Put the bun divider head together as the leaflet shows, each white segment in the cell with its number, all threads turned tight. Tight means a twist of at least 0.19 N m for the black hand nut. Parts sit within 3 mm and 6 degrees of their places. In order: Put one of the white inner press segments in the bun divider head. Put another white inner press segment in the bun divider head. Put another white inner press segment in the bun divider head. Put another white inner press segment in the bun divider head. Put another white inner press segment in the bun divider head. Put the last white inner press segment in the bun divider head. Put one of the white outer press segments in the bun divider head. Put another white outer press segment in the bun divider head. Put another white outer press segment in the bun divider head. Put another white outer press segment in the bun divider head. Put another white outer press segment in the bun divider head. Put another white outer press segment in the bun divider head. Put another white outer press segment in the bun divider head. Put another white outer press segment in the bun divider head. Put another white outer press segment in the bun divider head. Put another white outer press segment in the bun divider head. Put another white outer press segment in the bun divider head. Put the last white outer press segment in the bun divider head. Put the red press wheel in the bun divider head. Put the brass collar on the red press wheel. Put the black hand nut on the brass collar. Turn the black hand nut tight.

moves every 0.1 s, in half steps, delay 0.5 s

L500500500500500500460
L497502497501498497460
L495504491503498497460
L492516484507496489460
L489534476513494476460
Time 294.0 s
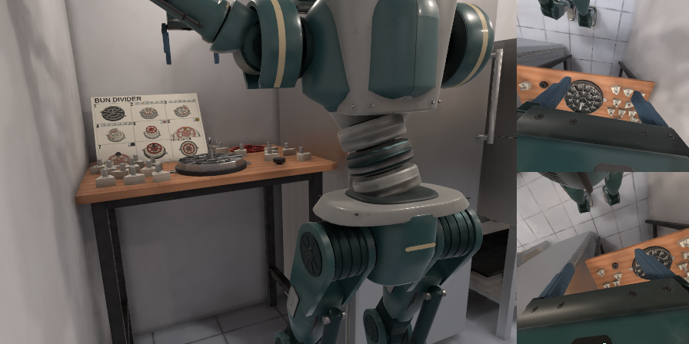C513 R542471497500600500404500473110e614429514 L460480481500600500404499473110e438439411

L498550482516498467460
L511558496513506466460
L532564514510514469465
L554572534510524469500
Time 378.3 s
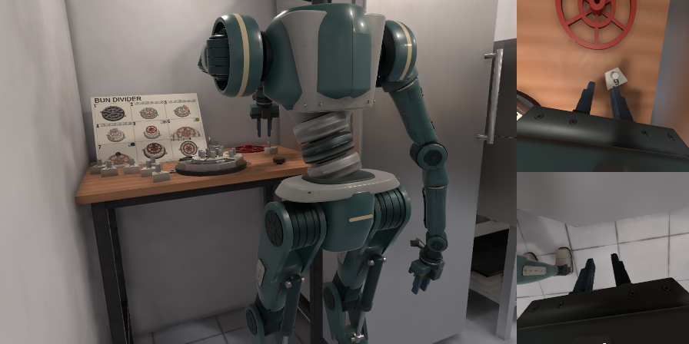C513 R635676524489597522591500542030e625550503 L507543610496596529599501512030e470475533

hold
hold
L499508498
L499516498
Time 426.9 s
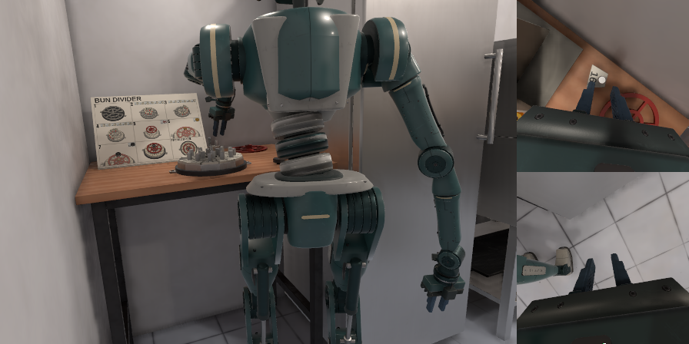C513 R636676497497597525600500510030e620550481 L454544644475594525571500570030e451479558

hold
L500508500
L500518500
L500530500
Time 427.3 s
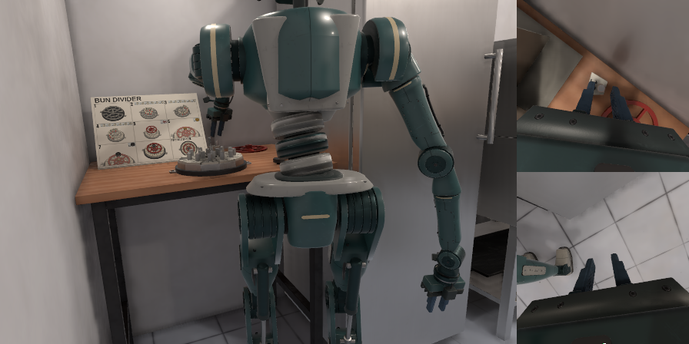C513 R636676497497597525600500510030e620550481 L451545646474593525570500571030e455482559

L500536500
L499534498
L500524500500500500480
L500512500
hold
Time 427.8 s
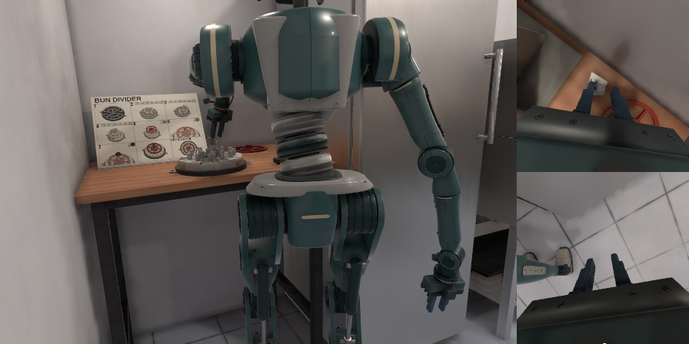C513 R636676497497597525600500510030e620550481 L452547646474593525570500571030e455483559

L500500500
hold
hold
hold
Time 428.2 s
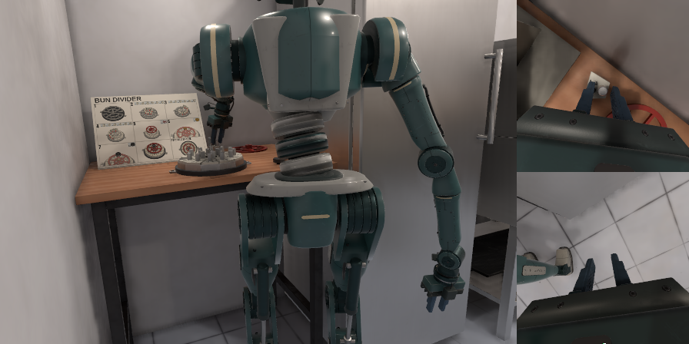C513 R636676497497597525600500510030e620550481 L451553646474593525570500571030e458487559

hold
L501498497
L507484489500504500490
L515466478500506500500
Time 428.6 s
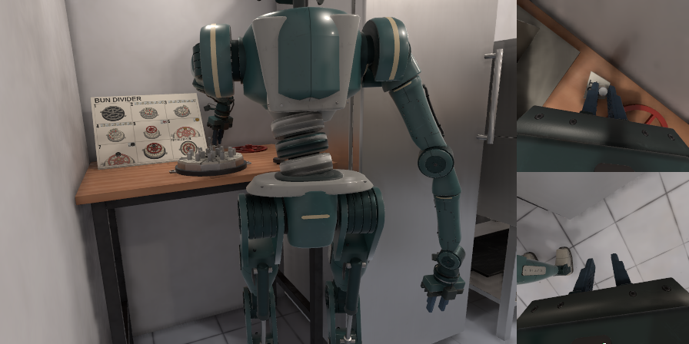C513 R636676497497597525600500510030e620550481 L452554646474593525570500571016e458488559

L525452462499510498500
L530444447499514498500
L531442443498514501500
L532436434498516501500
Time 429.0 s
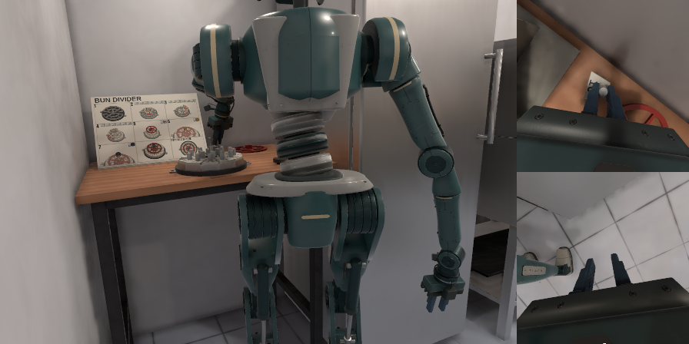C513 R636676497497597525600500510030e620550481 L452554646474593525570500571015e457487559

L536420415497522499500e437430454
L532408398499528498500e431428442
L522420388499530498500
L509442387497532499500
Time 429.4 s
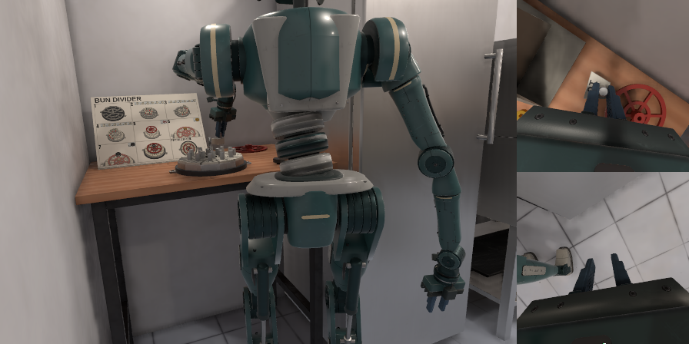C513 R636676497497597525600500510030e620550481 L457543636476593528576500565015e443475555

L493470388498532501500
L478490389498532501500
L462498391498532501500e423518402
L446500394497532499500e424534387
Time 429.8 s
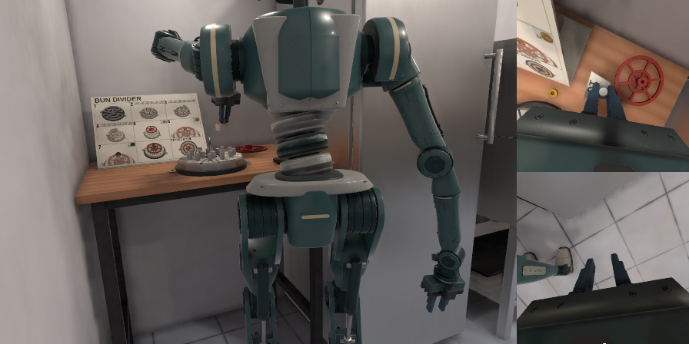C513 R636676497497597525600500510030e619550481 L464528620480593531585500553015e429461545

L432500397497532499500e430556372
L428502409498528501500e444568371
L443506433498520501500
L463510462498512501500
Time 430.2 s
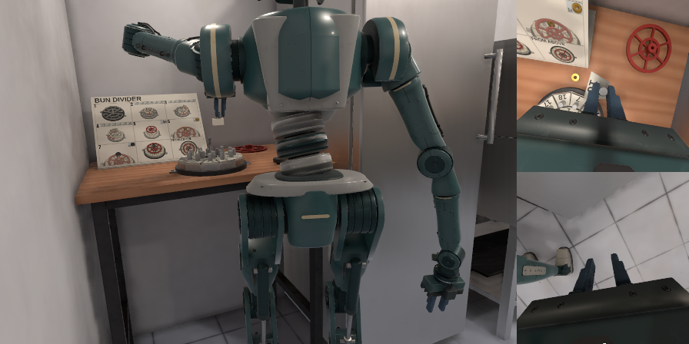C513 R636676497497597525600500510030e619550481 L461520592489593535596501528015e412458528

L480516486
L492518496
L500512500
L500504500
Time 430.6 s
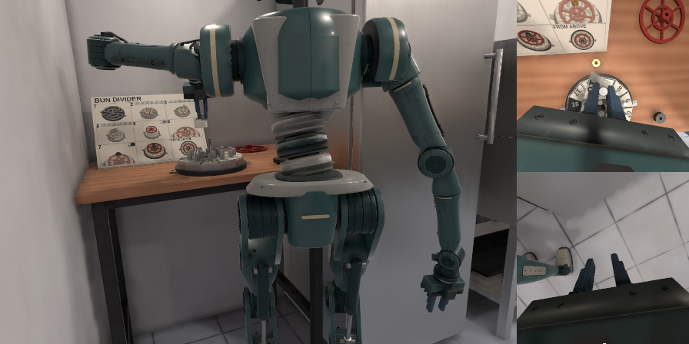C513 R636676497497597525600500510030e620550481 L449520573497593536600500508015e397469501

hold
hold
B499499502
B498496513
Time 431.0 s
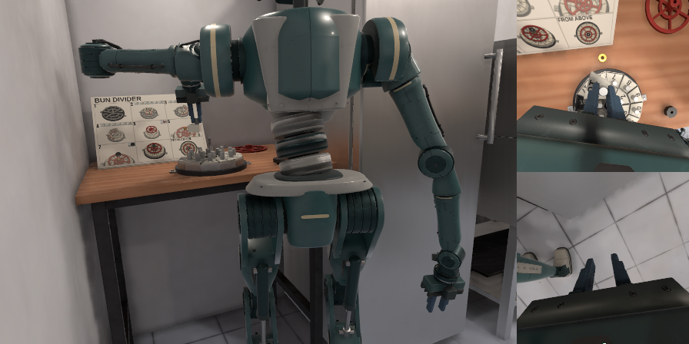C513 R636676497497597525600500510030e620550481 L444524568499594535600500503015e395475492

B495491530
B493487544
B492485548
B493487542
B495492526
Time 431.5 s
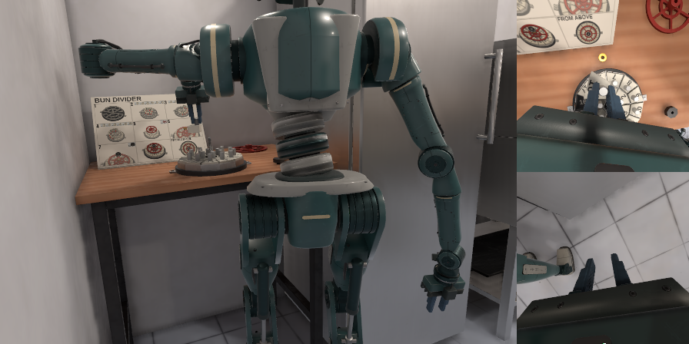C513 R636676497497597525600500510030e620550481 L444524568499594535600500503015e395475492

hold
hold
hold
hold
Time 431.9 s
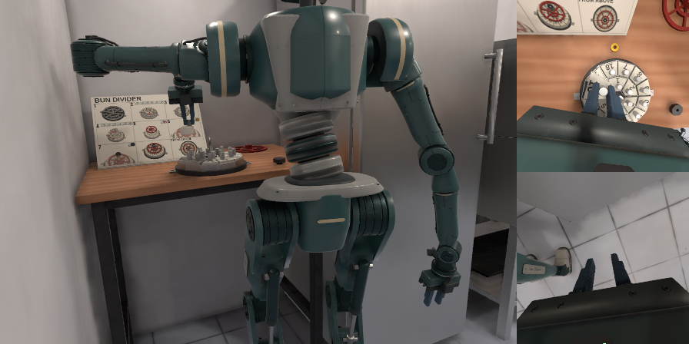C513 R638676507494597524598500521030e624550489 L439524554495594535599500515015e399475473

hold
L500512500
L499528498
L499562498
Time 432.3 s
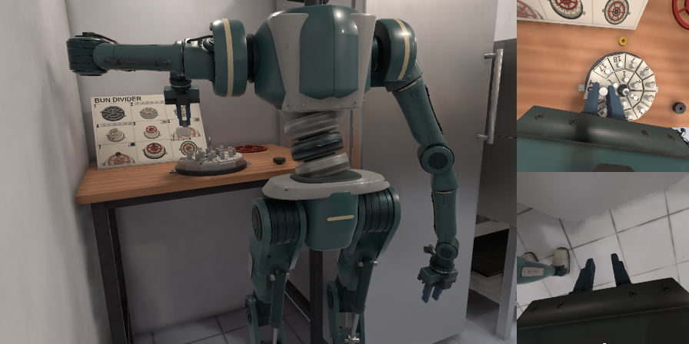C513 R638676510493597524597500526030e625550492 L437524549493594535598500519015e401475466

L499588498
L500574500
L502544499
L502520499
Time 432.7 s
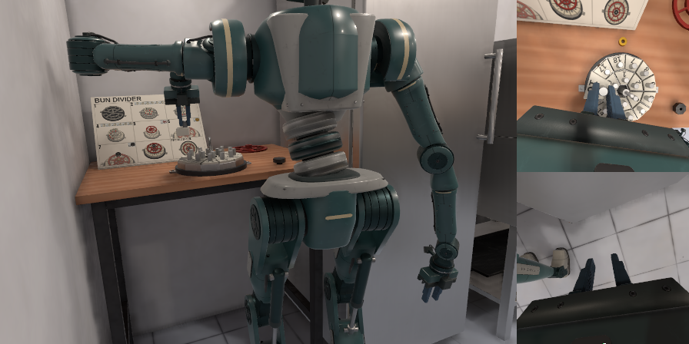C513 R638676510493597524597500526030e625550492 L437525549493594534598500519015e401475467

L499510498
hold
hold
hold
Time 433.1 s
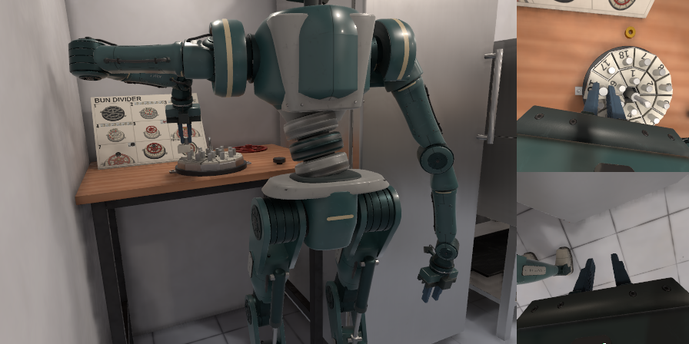C513 R638676510493597524597500526030e625550492 L437540549493594534598500519015e401477467

L498502501
L497508499501500502500
L497518499
L499526498
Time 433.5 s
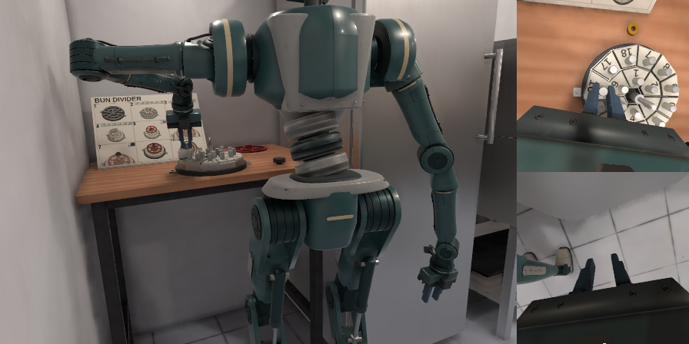C513 R638676510493597524597500526030e625550492 L437543549493594534598500519015e401478468

L500530500
L500528500
L499518498
L499508498500500500510
L500502500500500500508
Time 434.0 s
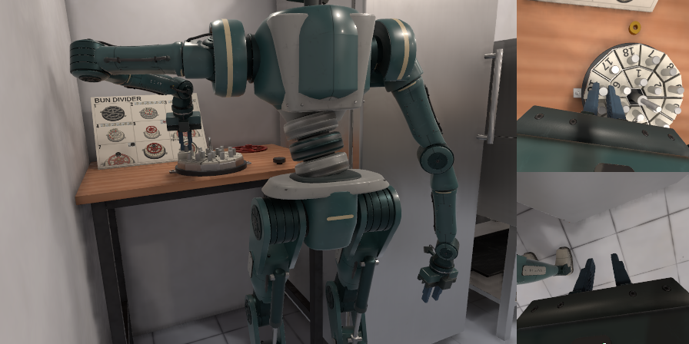C513 R638676510493597524597500526030e625550492 L437546549492593535598501519015e401478468

hold
L500500500
L500498500
L500484500
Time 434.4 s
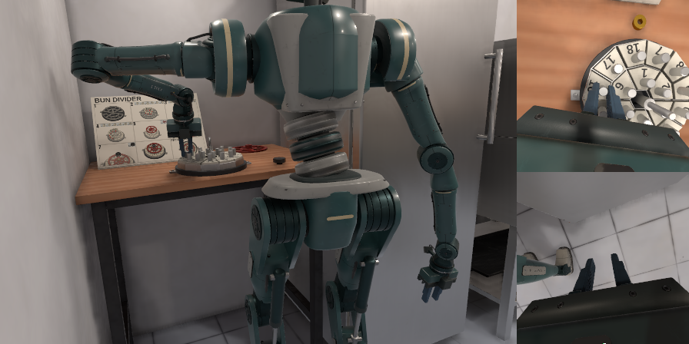C513 R638676510493597524597500526030e625550492 L437551549492593535598501519016e401478470

L503464503
L510446518
L520440538502502499523
L536458572504504501500e507476580
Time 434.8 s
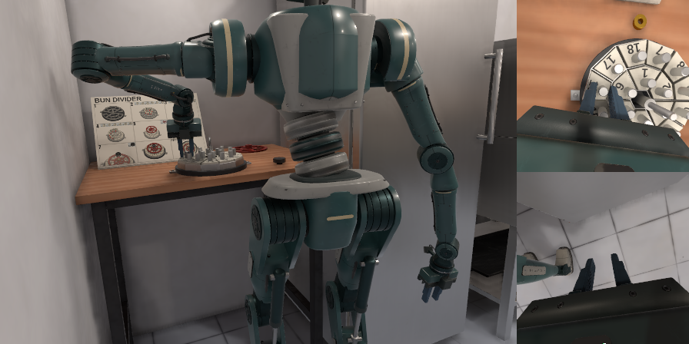C513 R638676510493597524597500526030e625550492 L437551549492593535598501519023e401478470

L552484600505506502500
L561498614506506500500
L565500619508506499500
L562500616509506501500
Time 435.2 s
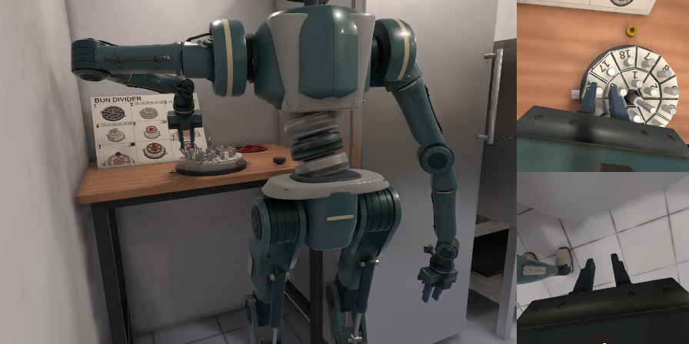C513 R638676510493597524597500526030e625550492 L438542552492593535598501519023e401477470

L563498620507508502500e560488610
L563498618507508502500e567490601
L562500616509506501500
L563500618508506499500
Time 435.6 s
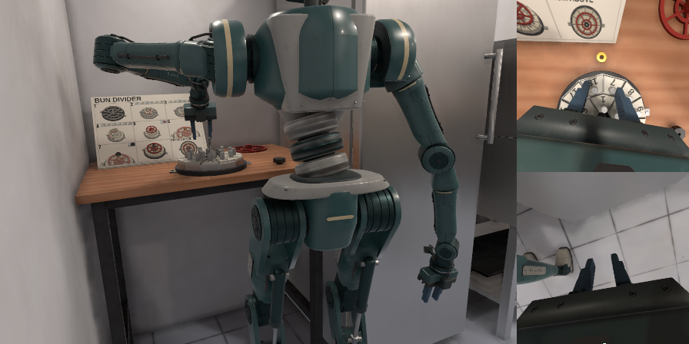C513 R638676510493597524597500526030e626550492 L448538571493592539599501515046e405472493

L561498619508508499500
L561500619509508501500
L560506617509506501500
L552526605509504501500
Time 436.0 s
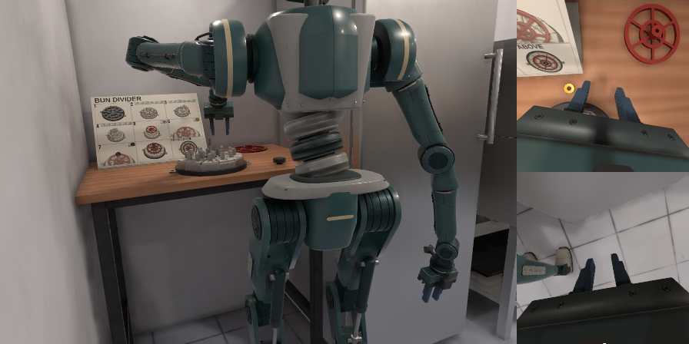C513 R638676510493597524597500526030e625550492 L464538600494590544600501510046e418469517

L542546589509504501500
L533552571507504502500
L520544546
L509532525504502501500
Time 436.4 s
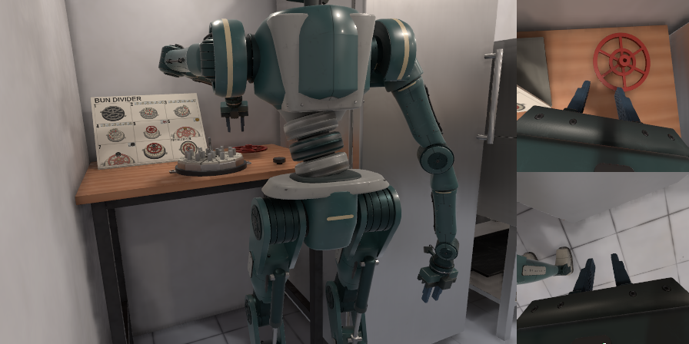C513 R638676510493597524597500526030e625550492 L478538625497587548600501504046e436474535

L500518513
hold
L499500503
hold
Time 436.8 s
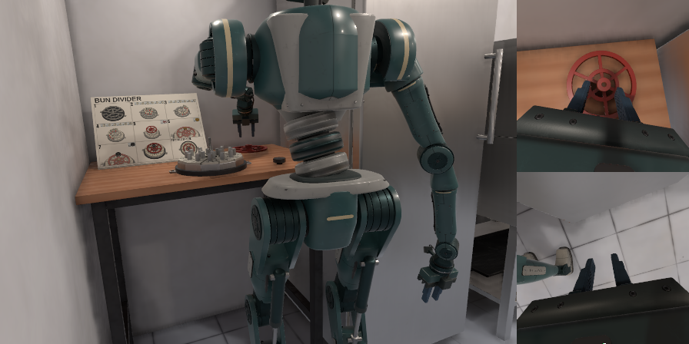C513 R638676510493597524597500526030e625550492 L488547643499586552600500501046e459485545

hold
L500508500
L500514500
L500524500
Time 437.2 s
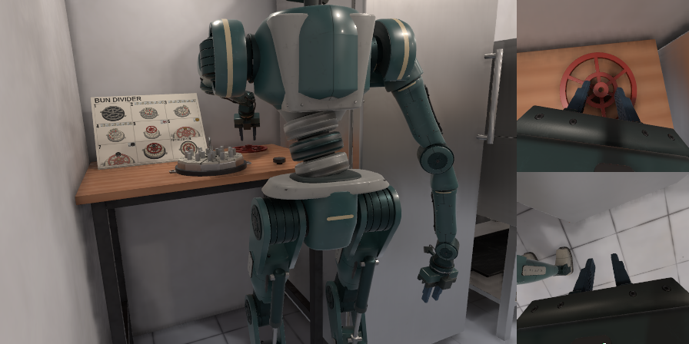C513 R638676510493597524597500526030e625550492 L488550645499585553600500501046e466489546

L500532500
L499530498
L500520500500500500479
L500512500
hold
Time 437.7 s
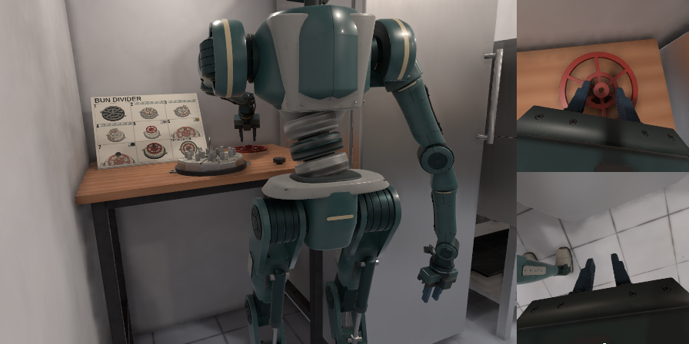C513 R638676510493597524597500526030e625550492 L488552645499585553600500501046e466490546

hold
hold
hold
L497496499500500500493
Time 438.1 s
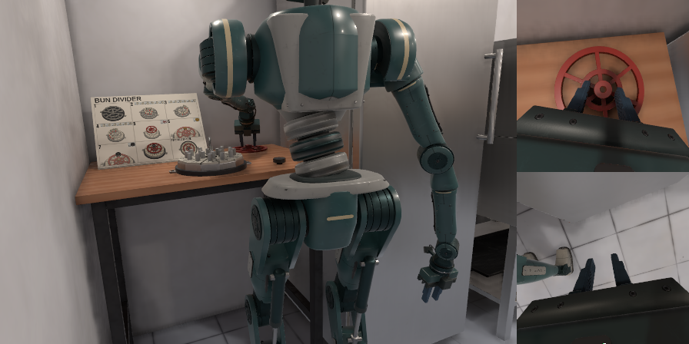C513 R638676510493597524597500526030e625550492 L488558645499585553600500501043e469494546

L496482489500504500504
L491464475500512500500
L485448457500522500500
L481438439499530498500
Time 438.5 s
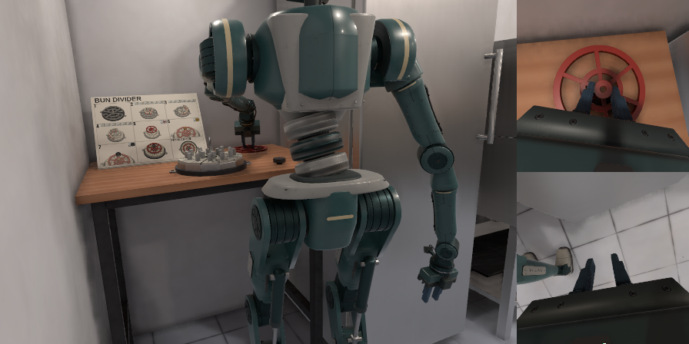C513 R638676510493597524597500526030e625550492 L488558645499585553600501500030e469494546

L477434430499532498500e394446459
L471420413500542500500
L464404385500556500500
L458406368499562498500
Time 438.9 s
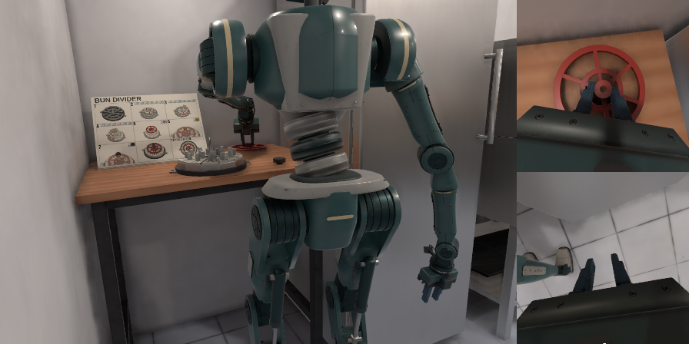C513 R638676510493597524597500526030e625550492 L487555643501585553600501496030e461490545

L458426362499564498500
L458456362498566501500
L457482360498568501500
L455496359499566498500
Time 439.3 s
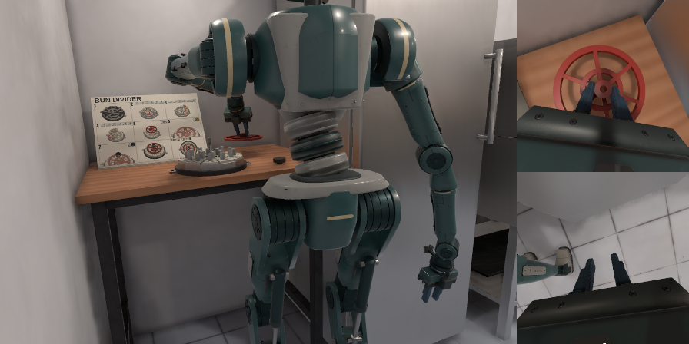C513 R638676510493597524597500526030e624550492 L482541627514585551596501471030e437479536

L453498362499564498500
L454498363500564500500
L455498365500564500500
L465500394497550499500
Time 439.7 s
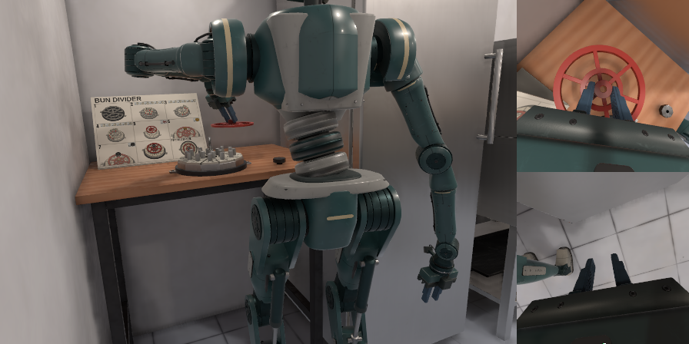C513 R638676510493597524597500526030e624550492 L474526601534585540576501435030e414475513

L478504431497532499500
L488510466500518500500
L496516489
L499514496
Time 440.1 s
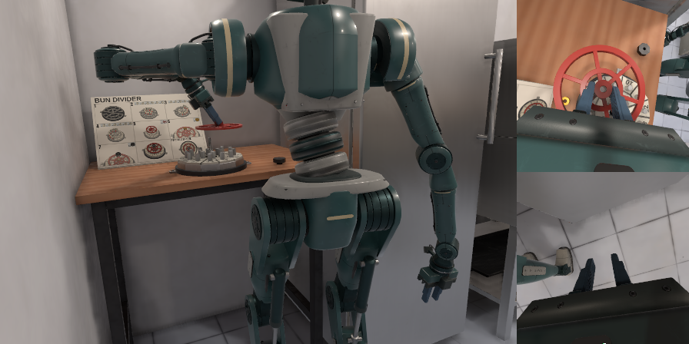C513 R638676510493597524597500526030e624550492 L463525567550585516530500405030e404479490

L500508500
hold
hold
hold
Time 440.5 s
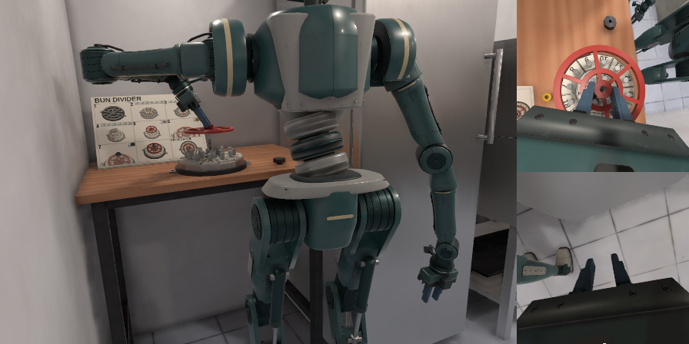C513 R638676510493597524597500526030e624550492 L458527551552585502504500400030e402480479

L500502500499506498500e501496508
Re506498498 L501506502501512497500e502494512
L501510502502510499500
L500514500
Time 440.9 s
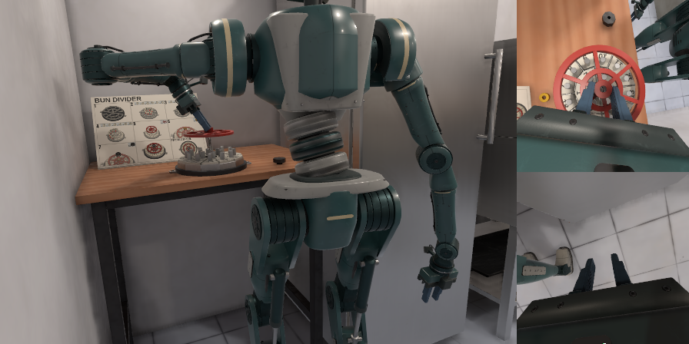C513 R638676510493597524597500526030e624550492 L457529550552585501503500400030e402480479

L500520500
L500526500
L499532498
L500536500
